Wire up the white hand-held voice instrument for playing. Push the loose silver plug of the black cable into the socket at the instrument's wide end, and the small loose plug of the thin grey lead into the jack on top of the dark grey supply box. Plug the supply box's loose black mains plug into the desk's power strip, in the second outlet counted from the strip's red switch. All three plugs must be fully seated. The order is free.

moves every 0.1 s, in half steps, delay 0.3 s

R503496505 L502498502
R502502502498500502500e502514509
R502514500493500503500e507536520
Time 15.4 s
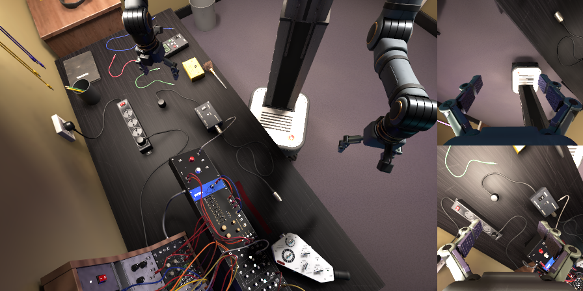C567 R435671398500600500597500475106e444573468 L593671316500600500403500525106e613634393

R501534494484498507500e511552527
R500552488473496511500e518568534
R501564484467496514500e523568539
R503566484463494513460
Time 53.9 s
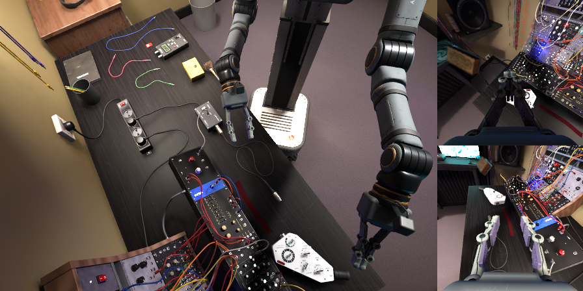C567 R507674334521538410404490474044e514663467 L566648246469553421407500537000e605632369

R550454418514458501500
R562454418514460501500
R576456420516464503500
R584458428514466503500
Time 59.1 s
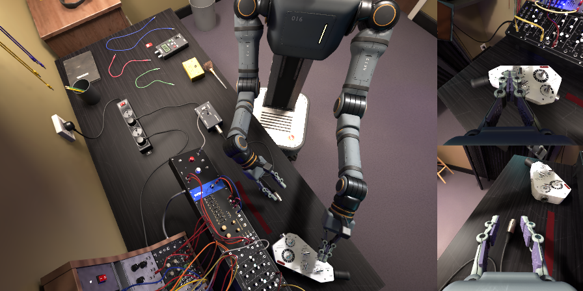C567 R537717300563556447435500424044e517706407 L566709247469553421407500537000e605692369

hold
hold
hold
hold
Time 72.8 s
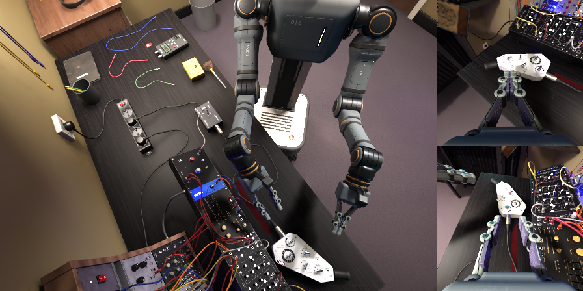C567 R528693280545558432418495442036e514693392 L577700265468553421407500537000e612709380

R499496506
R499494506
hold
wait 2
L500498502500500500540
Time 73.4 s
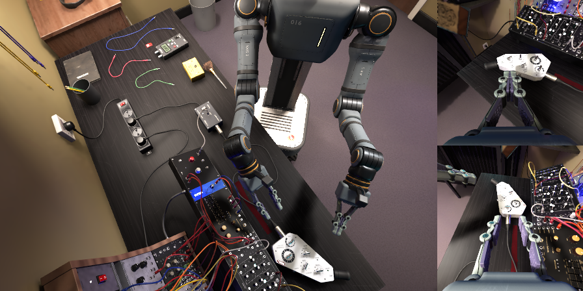C567 R527693280545558432418495442036e514693392 L577699266468553421407500537000e612709380

L500498502500500500540
L500496502500500500540
L499496504500500500540
L499498504500500500540
L500498502500500500534
hold
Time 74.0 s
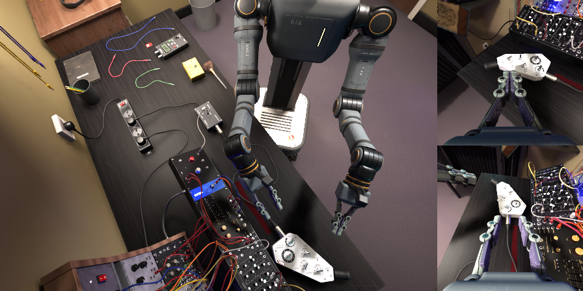C567 R527693280545558432418495442036e514693392 L577699265468553421407500537004e612709380

hold
hold
hold
hold
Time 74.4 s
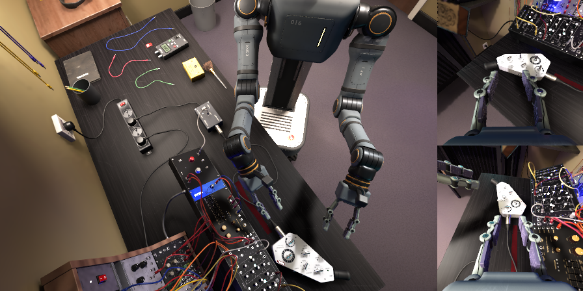C567 R527693280545558432418495442036e514693392 L577699266468553421407500537050e612709380

hold
hold
hold
hold
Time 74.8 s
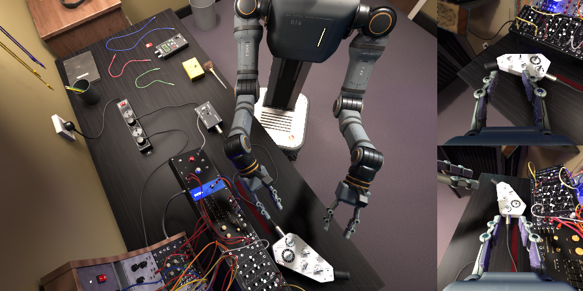C567 R527693280545558432418495442036e514693392 L577699265468553421407500537050e612709380

hold
hold
hold
hold
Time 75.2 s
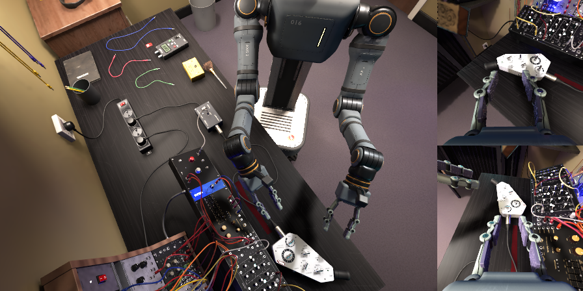C567 R527693280545558432418495442036e514693392 L577699265468553421407500537050e612709380

done
